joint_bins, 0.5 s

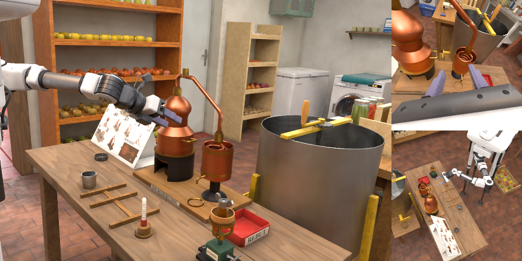R joints -47 98 85 135 134 54 -95, 704 -248 290, 67 -55 -49, -40 -83 39, 55. Torso joints 592. Base. Camera -240 -615 567, 92 28 -28, 31 -95 6

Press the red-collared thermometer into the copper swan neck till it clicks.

115 156 145 138 87 91 197 128 129 128 128 128
